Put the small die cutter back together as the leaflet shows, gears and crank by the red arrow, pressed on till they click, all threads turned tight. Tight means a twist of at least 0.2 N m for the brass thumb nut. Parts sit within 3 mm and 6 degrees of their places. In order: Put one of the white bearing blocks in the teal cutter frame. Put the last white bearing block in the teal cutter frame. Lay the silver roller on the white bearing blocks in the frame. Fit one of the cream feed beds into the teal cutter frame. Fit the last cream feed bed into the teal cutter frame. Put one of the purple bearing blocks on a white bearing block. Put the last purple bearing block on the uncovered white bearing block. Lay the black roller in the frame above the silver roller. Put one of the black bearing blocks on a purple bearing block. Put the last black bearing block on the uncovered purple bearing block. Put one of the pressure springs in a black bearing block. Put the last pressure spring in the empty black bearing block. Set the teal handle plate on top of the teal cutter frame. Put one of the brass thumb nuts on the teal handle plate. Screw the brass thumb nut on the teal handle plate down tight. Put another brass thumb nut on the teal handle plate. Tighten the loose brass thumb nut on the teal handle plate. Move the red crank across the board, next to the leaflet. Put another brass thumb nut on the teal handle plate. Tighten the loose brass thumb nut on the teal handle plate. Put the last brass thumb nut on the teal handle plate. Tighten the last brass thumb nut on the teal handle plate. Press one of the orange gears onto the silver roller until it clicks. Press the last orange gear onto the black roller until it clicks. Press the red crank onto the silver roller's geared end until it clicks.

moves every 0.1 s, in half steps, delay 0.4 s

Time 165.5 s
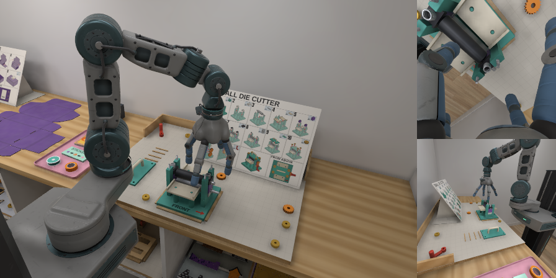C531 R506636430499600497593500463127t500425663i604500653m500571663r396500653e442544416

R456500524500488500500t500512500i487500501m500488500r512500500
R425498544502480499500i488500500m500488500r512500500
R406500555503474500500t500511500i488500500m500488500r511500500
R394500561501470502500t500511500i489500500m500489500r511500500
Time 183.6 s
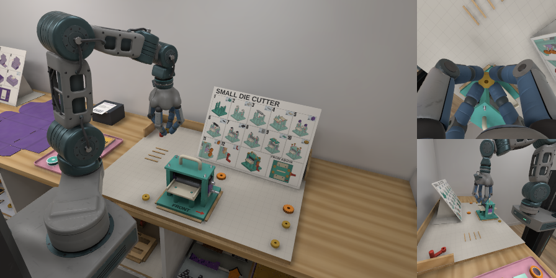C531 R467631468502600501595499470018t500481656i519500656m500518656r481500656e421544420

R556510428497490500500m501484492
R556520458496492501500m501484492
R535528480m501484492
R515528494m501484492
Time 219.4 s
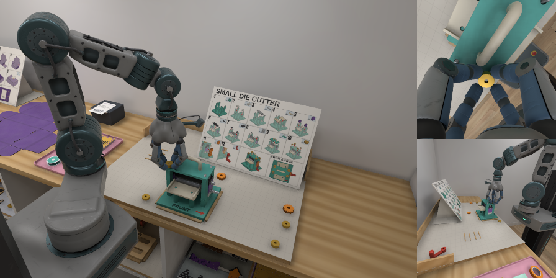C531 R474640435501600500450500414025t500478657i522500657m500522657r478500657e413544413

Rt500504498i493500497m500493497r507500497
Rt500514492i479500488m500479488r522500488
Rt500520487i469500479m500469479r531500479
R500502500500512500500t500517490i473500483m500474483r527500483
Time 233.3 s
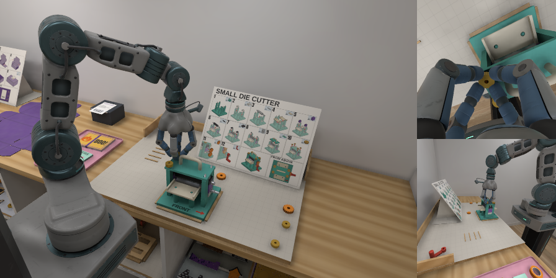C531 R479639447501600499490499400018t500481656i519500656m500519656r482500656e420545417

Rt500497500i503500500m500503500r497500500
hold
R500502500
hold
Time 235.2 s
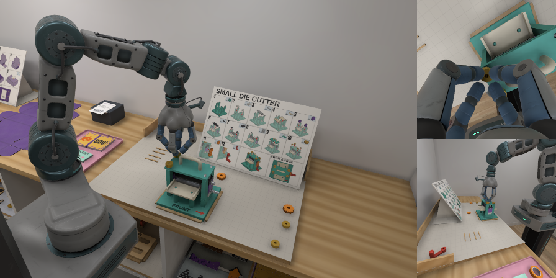C531 R479635447501600500498500400013t500483656i516500655m500515655r485500655e418545416

R500500500498378501500t500503499i496500498m500496498r504500498e500508497
R500500500498376501500t500501500i497500499m500497499r503500499
R499500498500376500500t500499501i501500501m500500501r500500501
R503500500500378500500m500499500r501500500
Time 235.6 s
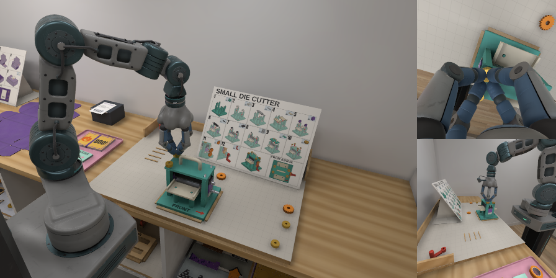C531 R479635447501600500576500435005t500487656i512500655m500511656r489500656e418545416

R503502500500378500500
R500500500499378498500t500498501i503500502m500502501r498500501
R500500500499378498500t500501500i499500500m500497499r503500499
R500500500498378501500t500503499i496500498m500495498r505500498
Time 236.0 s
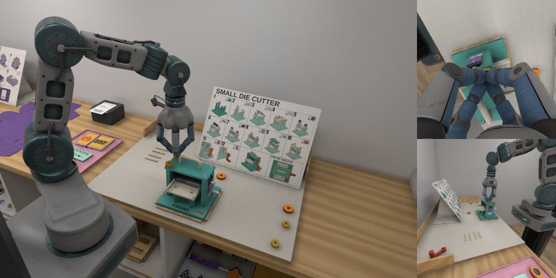C531 R479635447500600500598500519006t500487656i512500656m500512656r488500656e418546416

R500500500498378501500t500500501i500500501m500501501r499500501
R500500500500378500500t500499501m500502501e499506496
R500500500500378500500
R499500498499378498500r499500500
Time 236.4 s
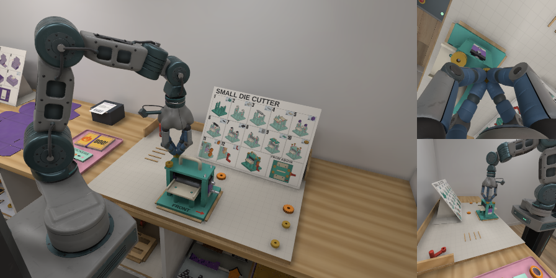C531 R479635447501600500548500588006t500487657i513500657m500512657r488500657e418546416

R500500500499378498500
R500500500500378500500
R500500500500376500500
R502502499499378498500
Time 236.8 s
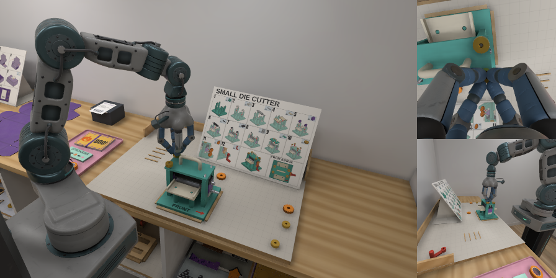C531 R479635447500600500463500593008t500486658i514500658m500514657r487500658e419547416

R500506500499404498500e500508497
R500514500500450500500
R500516500500512500500
R500512500500572500500
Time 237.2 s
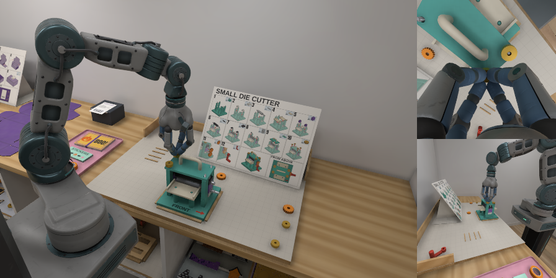C531 R479635447500600500405500530008t500486658i514500658m500514657r486500657e419547416

R500510500500610500500
R500510500500622503500
R500510500500624503500
R500510500501626502500t500499501r499500501
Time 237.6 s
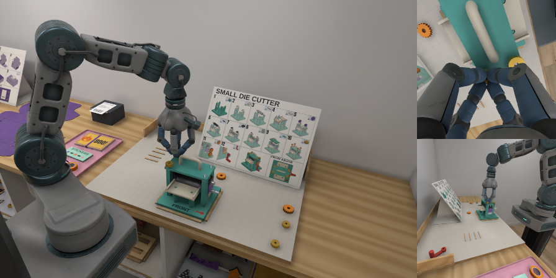C531 R479637447501600500401501510008t500487657i514500658m500514657r487500657e419548415

R499510498500626500500i501500500
R499510498501624502500t500498501
R499512498500624503500
R499512498501624502500r498500501
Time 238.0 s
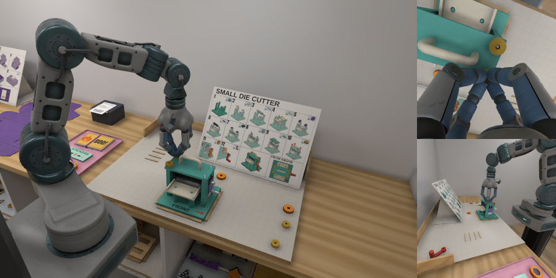C531 R479637447501600500442500582008t500487657i514500658m500514657r487500657e419547416

R499510498501624502500
R499510498501624502500t500497501e504506499
R499512498501624502500
R499510498501624502500r497500501
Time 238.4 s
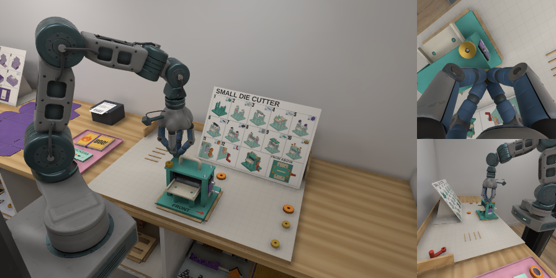C531 R479637447501600500526500597008t500487657i514500657m500514657r487500657e419546416

R499510498501626502500t500497502
R499510498501626502500
R499510498501624502500r497500502
R499510498501624502500t500496502r497500502
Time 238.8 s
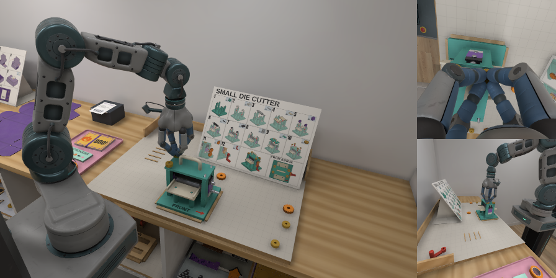C531 R479637447502600500591499542008t500487657i514500657m500514657r487500657e419547416

R499512498500624500500
R497512500500624500500
R497512500500624500500t500496502i499500500r496500502
R497512500501624502500
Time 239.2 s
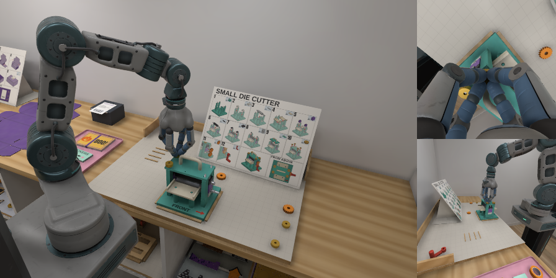C531 R480637447501600500590500456008t500487657i514500657m500514657r487500657e419546417

R499512498501624502500t500495502
R499512498500624500500
R498512501498598501500
R498512501498552501500
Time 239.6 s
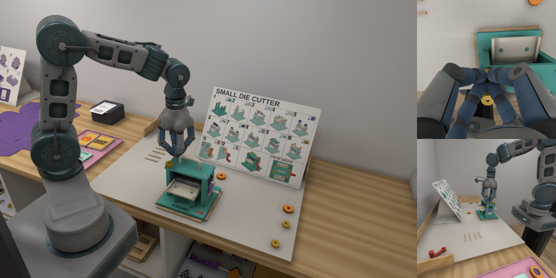C531 R479637447501600500524500403008t500487657i514500658m500514657r487500657e419546417

Rr495500502
hold
Rt500500501
R499508498t500501500r495500503
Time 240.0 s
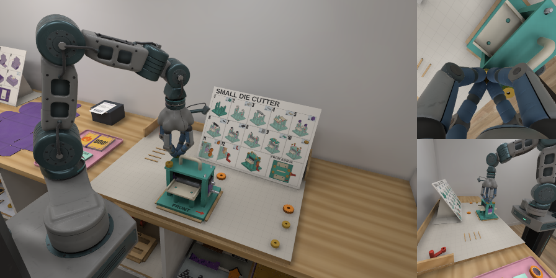C531 R479637447501600500452501412010t500485658i514500657m500514657r487500657e419545417

R497500500t500502500
R497494500500494500500t500502499m500501501
R500492500500452500500t500503499
R500496500500406500500t500502499r501500499
R501500502498382501500m500499499r503500498e500506497
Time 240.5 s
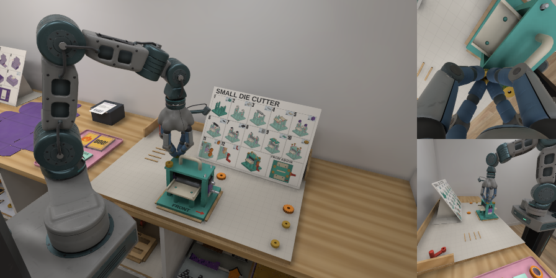C531 R479637447501600500450500413012t500483659i513500657m500513657r486500657e419545417

R500500500498376501500t500501499m500499499
R499500498500376500500r502500499
R502500499500376500500
R501500502500376500500
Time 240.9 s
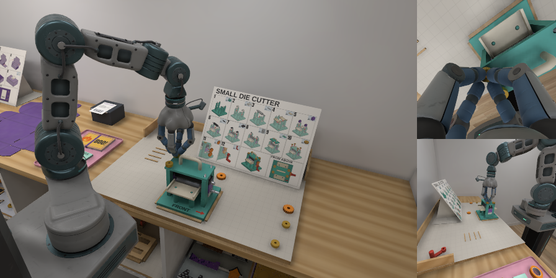C531 R479636447501600500492500400010t500486658i513500657m500515658r483500659e419545417

R498500501500376500500
R500500500500376500500
R502500499498376501500
R502500499499376498500
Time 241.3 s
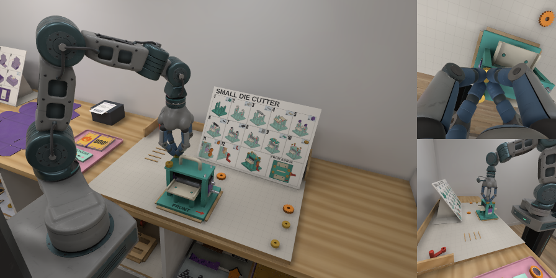C531 R479636447500600500573500431008t500487657i513500657m500513657r485500658e419546416

R500500500499376498500e498506497
R500500500498376501500
R500500500498376501500
R501502502500378500500
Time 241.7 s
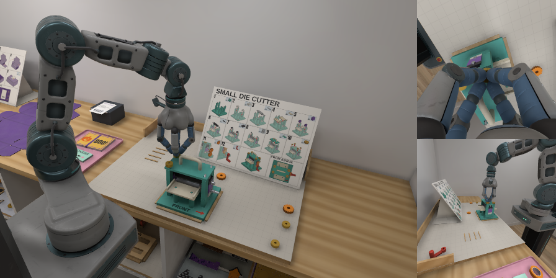C531 R479636447500600500599500514008t500487657i513500657m500513657r486500658e419546416

R498502501500376500500
R499500498499376498500
R500500500499376498500
R500500500498376501500e499506496
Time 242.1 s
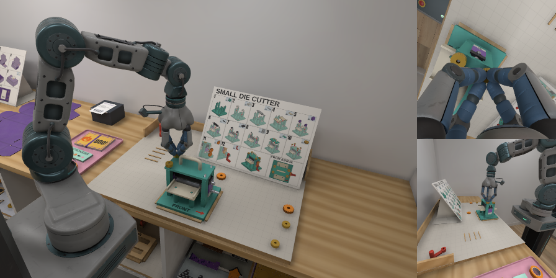C531 R479636447500600500551500586008t500487657i513500657m500513657r486500658e419546416

R500500500498376501500
R500500500500376500500
R501500502499376498500
R500500500499376498500
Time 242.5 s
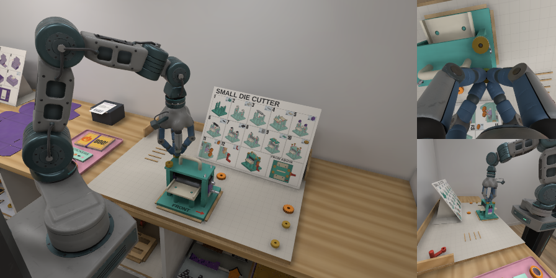C531 R479636447501600500465500594008t500487657i513500657m500513657r486500658e418546416

R499500498500386500500
R500508500500426500500
R502516499500480500500
R500514500500544500500
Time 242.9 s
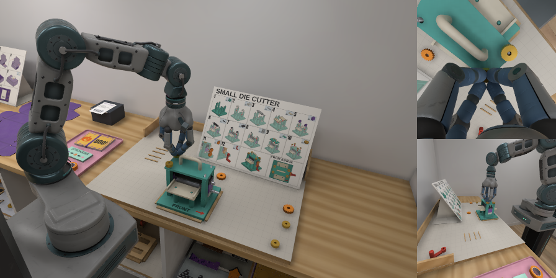C531 R479636447500600500405500531008t500487657i513500657m500513657r486500658e419547416

R500512500500596500500i501500500
R500512500500622500500e503506500
R500512500501626502500t500499501
R499510498501626502500
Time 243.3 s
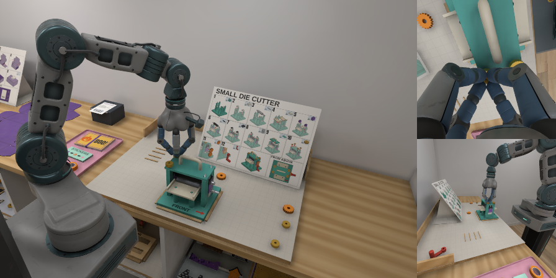C531 R479637447501600500400501493008t500487657i513500657m500513657r486500657e419547416

R499512498500628503500m500501501
R499512498500628503500t500498501
R499512498501626502500
R499512498501626502500i501500501
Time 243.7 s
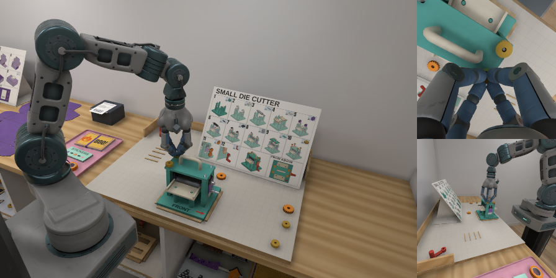C531 R479637447501600501428501569007t500487657i514500657m500514657r486500657e419548415

R499512498501626502500t500497502
R499512498501626502500
R499512498501628502500
R499512498501628502500t500496502
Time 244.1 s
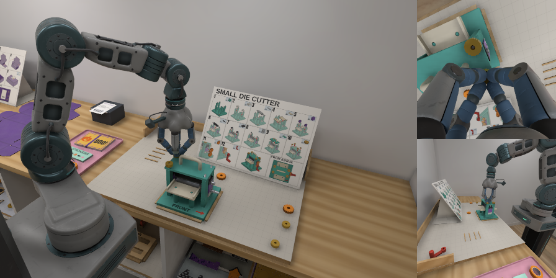C531 R479637447501600500509500600007t500487657i514500657m500514657r486500657e419547416

R497512500501626502500
R497512500501626502500r500500501e504506499
R497512500501626502500e504506499
R497512500501626502500t500495502e507504503
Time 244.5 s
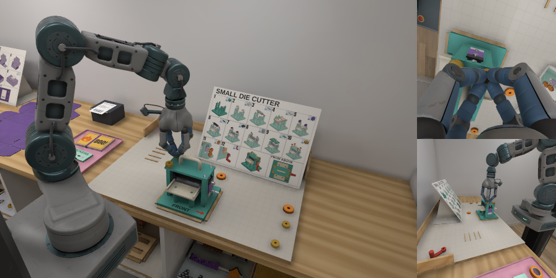C531 R480637447501600500583499555007t500488657i514500657m500514658r486500657e419546416

R497512500501626502500e501498502
R497512500500626500500e502500503
R498512501500628500500t500495502e504502502
R500512500501628502500r499500500
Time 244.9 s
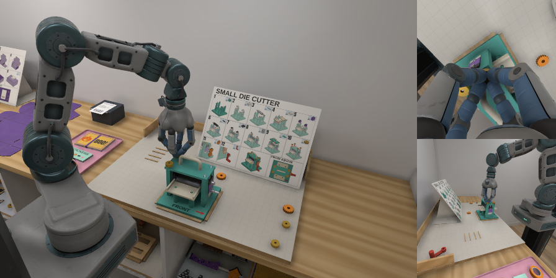C531 R479637447501600500595499470007t500488657i514500658m500514658r487500658e419546416

R500512500501626502500i500500501
R500512500500626500500t500496502
R497512500500618500500
R497512500501578502500t500500501
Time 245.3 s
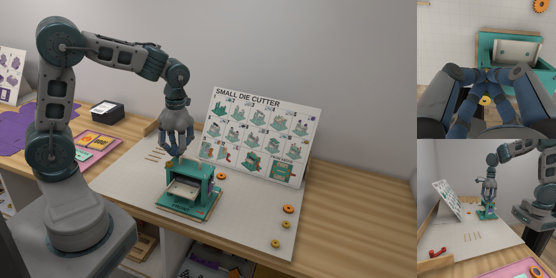C531 R479637447501600500536500407008t500487657i514500658m500514658r487500658e419546416

R499512498500532503500t500501500m500501500
Rt500502499
Rt500502499
Rt500503499i502500501
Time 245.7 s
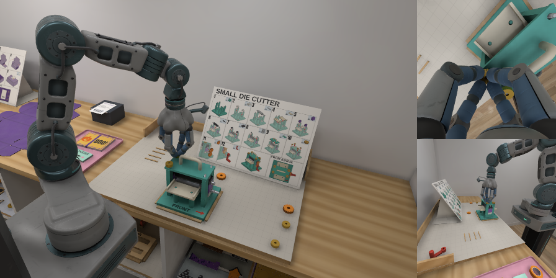C531 R479637447501600500455501411013t500482659i513500658m500514658r486500657e419546417

R497506500t500503498
R497498500t500503498
R497494500498474501500t500503498
R500494500500428500500m500499500
R500496500500392500500t500500501i500500499
